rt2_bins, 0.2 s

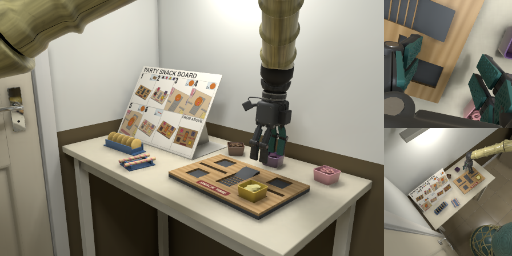R 818 -332 83, -1 5 -100, 100 -6 -1, 76. Base. Camera -21 -773 417, 73 63 -27, 65 -76 0

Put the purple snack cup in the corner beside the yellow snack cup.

0 167 140 121 124 128 133 82 128 128 128
